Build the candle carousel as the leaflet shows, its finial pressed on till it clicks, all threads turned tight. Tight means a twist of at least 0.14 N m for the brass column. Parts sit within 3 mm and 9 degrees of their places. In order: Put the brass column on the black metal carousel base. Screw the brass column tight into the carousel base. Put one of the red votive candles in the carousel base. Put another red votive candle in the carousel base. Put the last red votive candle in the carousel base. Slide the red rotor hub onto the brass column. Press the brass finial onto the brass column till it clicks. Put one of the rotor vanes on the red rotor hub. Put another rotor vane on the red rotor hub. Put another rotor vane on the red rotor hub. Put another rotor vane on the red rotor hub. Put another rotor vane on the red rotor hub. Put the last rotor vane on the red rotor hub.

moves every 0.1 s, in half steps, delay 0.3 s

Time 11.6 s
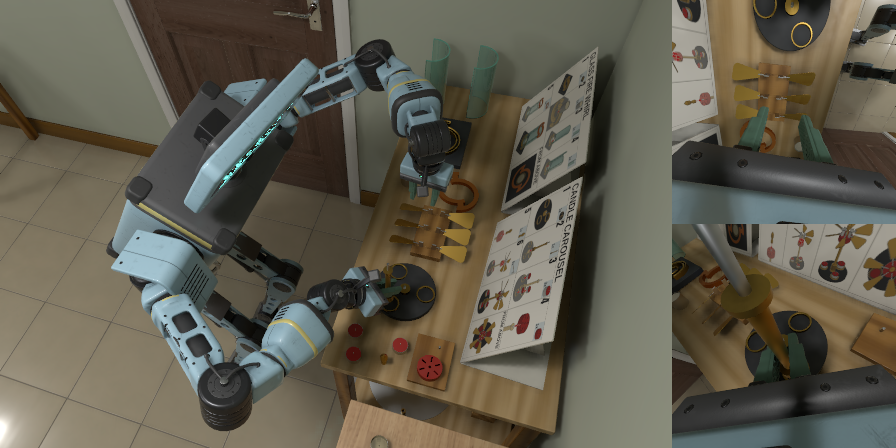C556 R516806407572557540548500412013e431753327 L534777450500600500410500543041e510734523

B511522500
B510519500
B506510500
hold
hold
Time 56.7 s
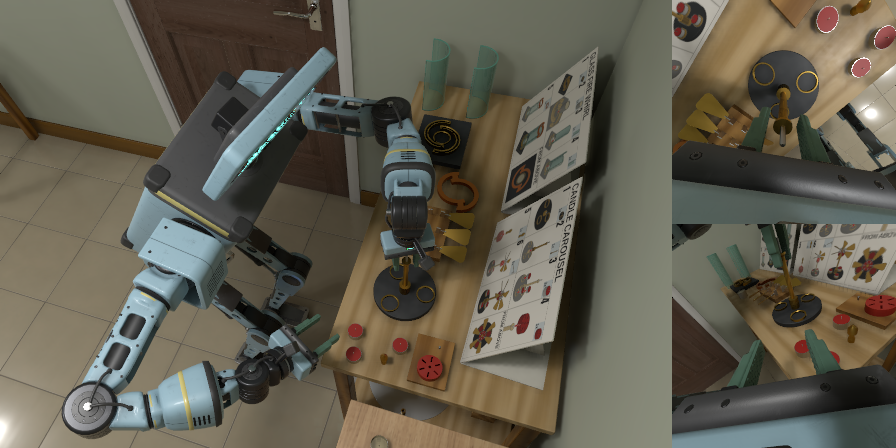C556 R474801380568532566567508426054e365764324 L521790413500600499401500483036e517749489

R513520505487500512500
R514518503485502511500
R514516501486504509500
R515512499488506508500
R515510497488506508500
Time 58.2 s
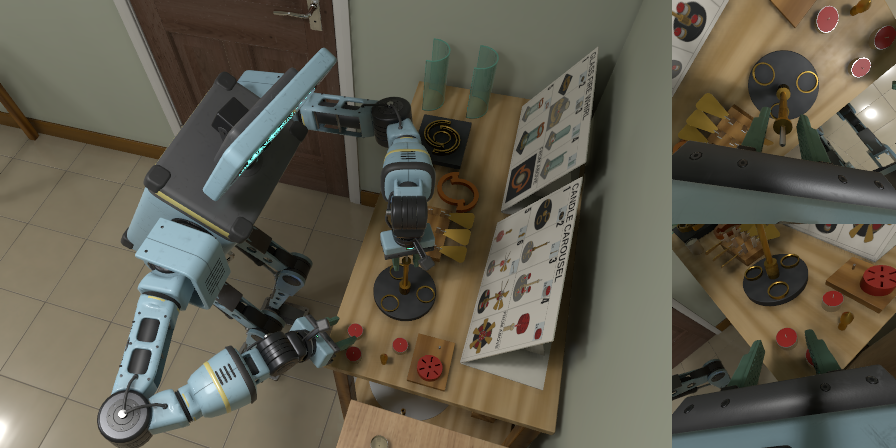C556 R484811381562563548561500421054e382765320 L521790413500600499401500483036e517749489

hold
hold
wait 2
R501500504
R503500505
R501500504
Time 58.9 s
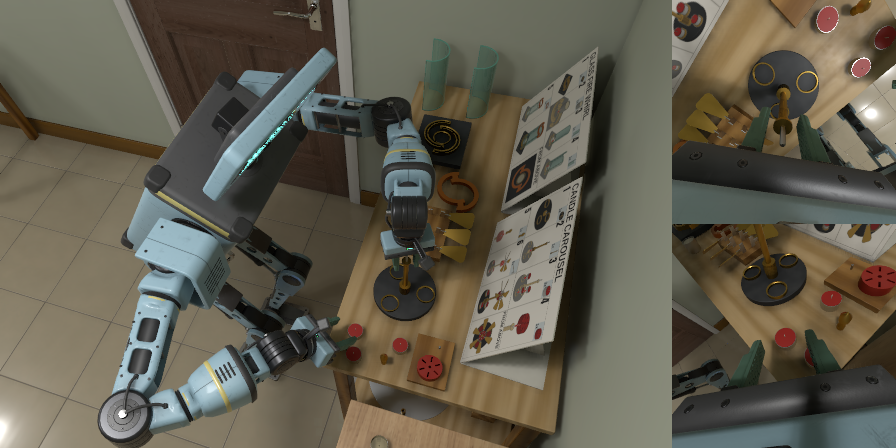C556 R484811381562563547561499421054e383765320 L521790413500600499401500483036e517749489

hold
R500500500
hold
hold
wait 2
R508520508 L500476500
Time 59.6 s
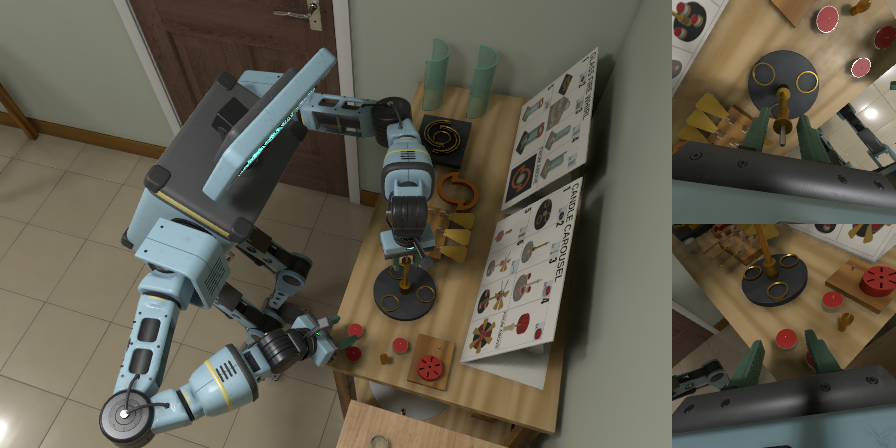C556 R484811382562563547561499421054e383765320 L521790413500600499401500483036e517749489

R517540516502500500500e537504498 L500452502
R522550519e546498496 L498444508500498500500
R523546517e551494499 L498452520500494500495
R521538517e547494500 L499472553500476500500
R516526512500500500480e536496502 L502496586498456500492
R508514508 L517528602496438499500
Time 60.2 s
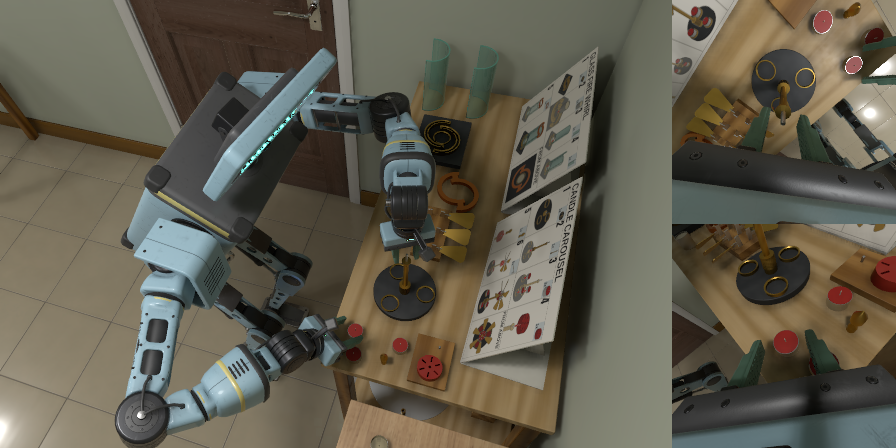C556 R488819385562563547561500421054e390765319 L521781414500600499402500482036e516745489

L531552603498426500494
L543568593498420500500
L549576584498422500495
L548574578498428498500
L546566571498436498500e498528573
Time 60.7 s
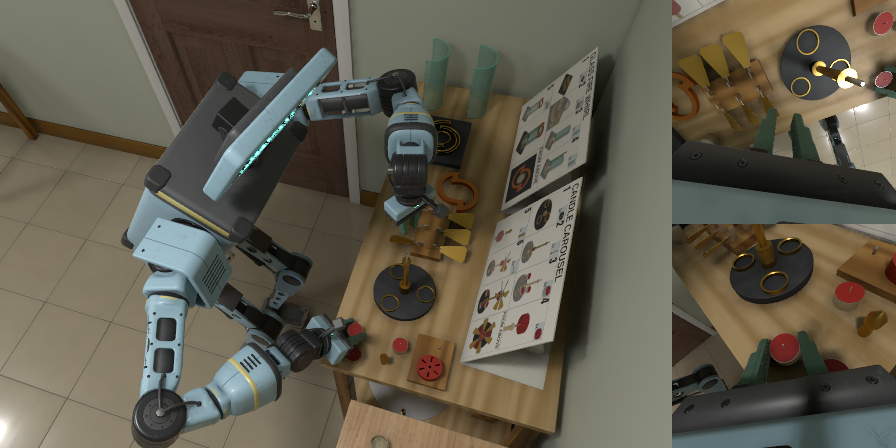C556 R491824387562563548561500421037e397764319 L526788439502600498428500431020e523749516

L535548557500456500500e496518556
L522526542500478500500
L510510521
hold
hold
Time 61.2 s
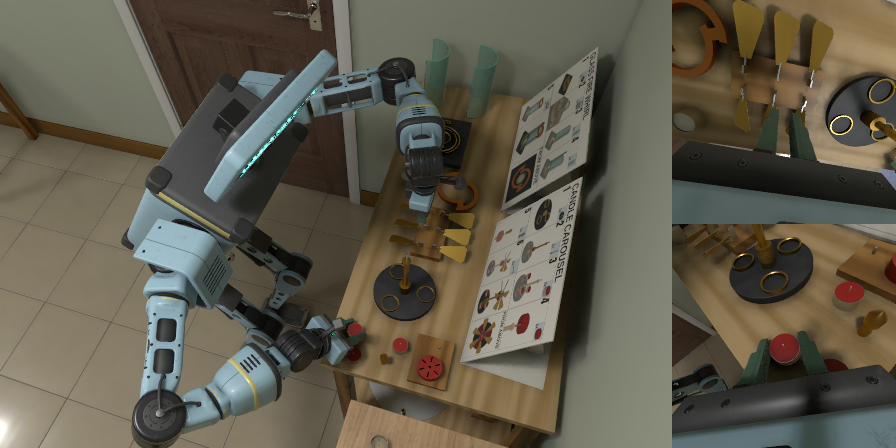C556 R491824387562563547561500421037e397765319 L536802455504600498467499405015e523755531

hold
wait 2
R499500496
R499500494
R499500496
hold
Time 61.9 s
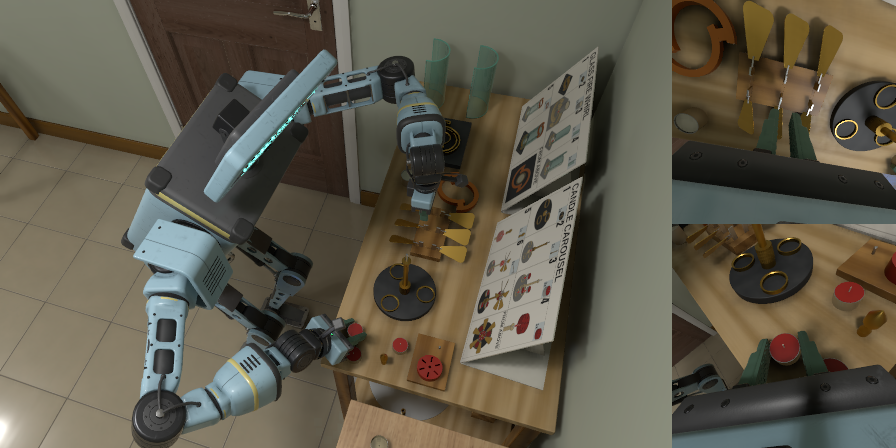C556 R491824387562563548561500421037e397765319 L537803457505600498469499405015e523756534

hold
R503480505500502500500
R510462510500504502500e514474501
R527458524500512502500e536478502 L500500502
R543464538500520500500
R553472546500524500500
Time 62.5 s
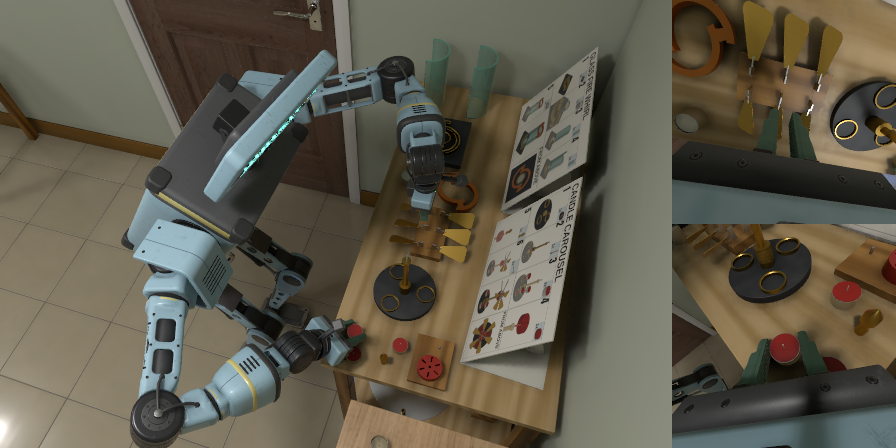C556 R491823387562563547560500420037e396764319 L537803457505600498469499405015e523756534

R561480550500526500500e598494519
R557490547502524500500e597488525
R543496538502516498500e573494524
R525500524500508498500
R510502508500504500500
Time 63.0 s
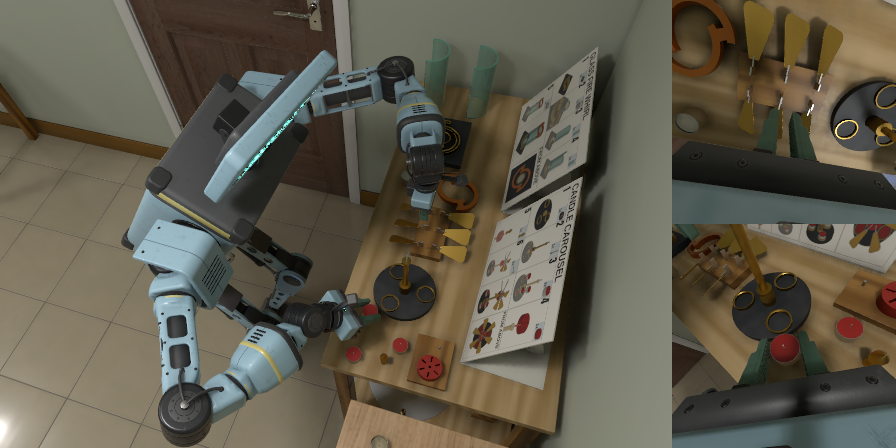C556 R504814398569563534544500410037e419760323 L537803457505600498469499405015e523756534

hold
hold
hold
R517514508498500500500
R533526516498500502500
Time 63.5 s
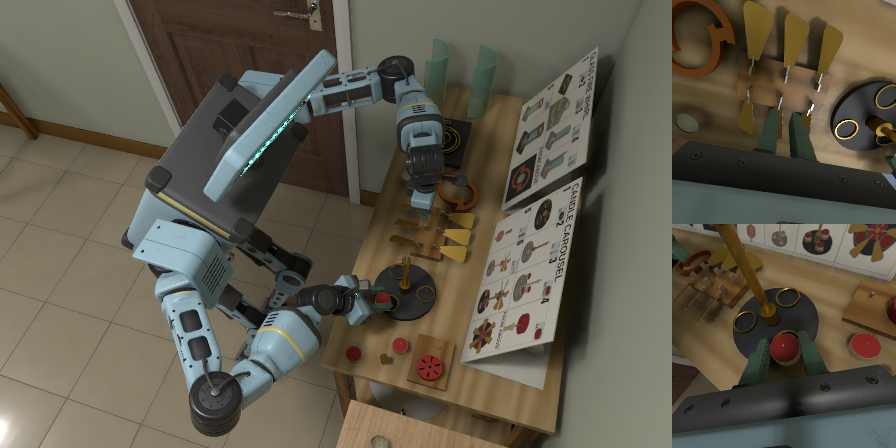C556 R509814402572563530538501408037e425761325 L537803457505600498468499405015e523756534

R528530512498500502500
R509526504
hold
R498508500
hold
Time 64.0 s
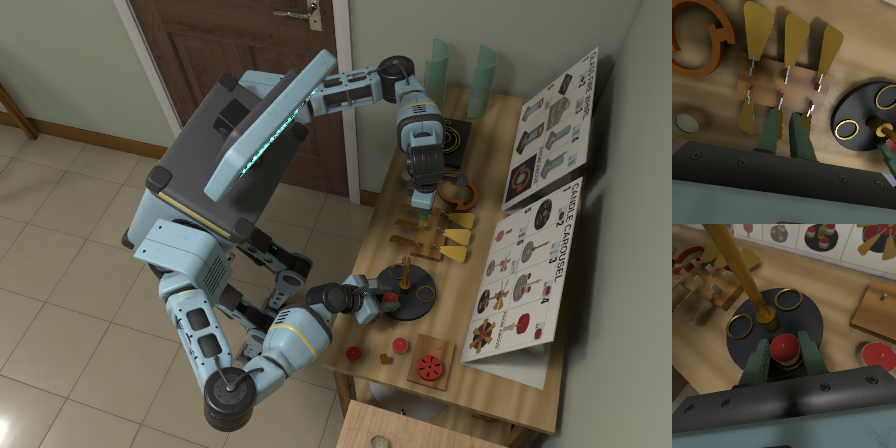C556 R514819404571564529538499408037e431763328 L537803457504600498469499405015e523756534

hold
R500502500500500502507
hold
hold
hold
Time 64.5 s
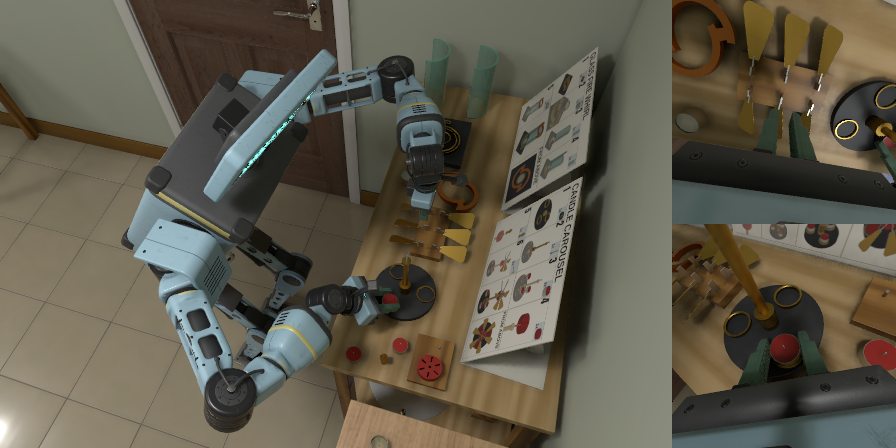C556 R513820404571564529538499408037e431764328 L537803457505600498469499405015e523756534

hold
hold
hold
hold
R485480493
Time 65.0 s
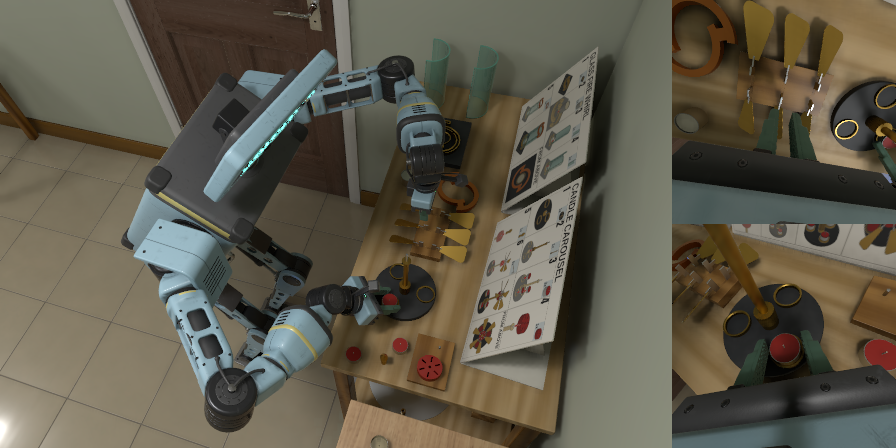C556 R513820404571564529538499408044e431764328 L537803457505600498469499405015e523756534

R467460481
R444454457500496498503
R428460435500494498505
R420476417500494500500
R420492409500492500500
R428504410500492500500
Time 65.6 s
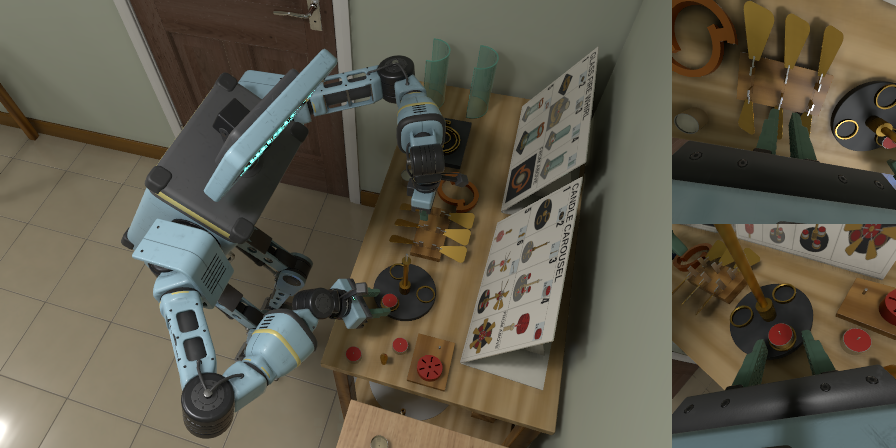C556 R505812397571564530540499408049e422759324 L537803457504600498469499405015e523756534

R436512416500494500500
R440514419500494500505
R440514419500494498500
R444512426500494498500
R455508443
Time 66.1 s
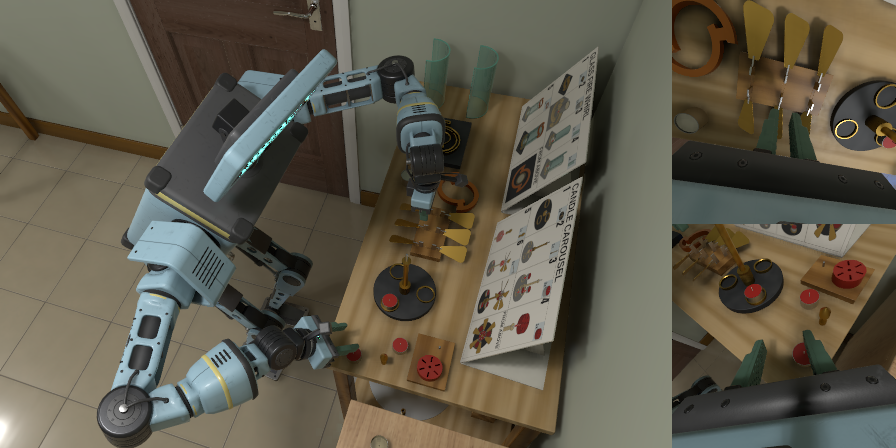C556 R485812375569564534545499411054e384759320 L537803457504600498469499405015e523756534

R471504465
R487500485
hold
hold
hold
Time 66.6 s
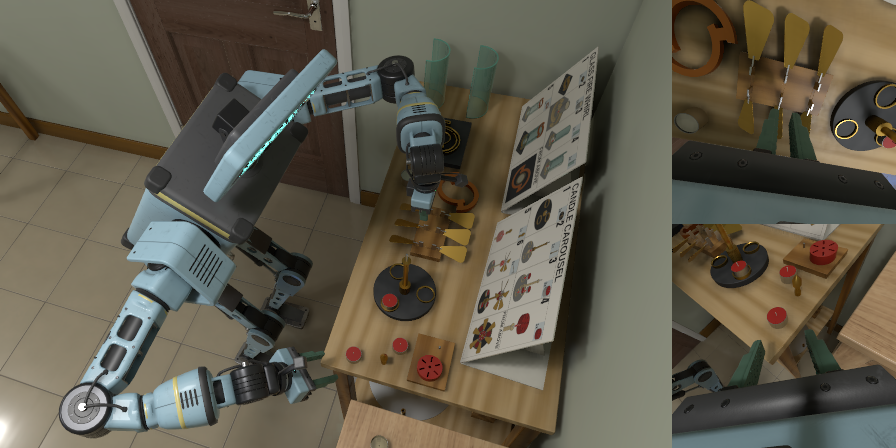C556 R473814360568563537548500412054e361769326 L537803457505600498469499405015e523756534

hold
Re497516503
R500500498
R500500498e497520503
R498502500e499520504
Re499522504
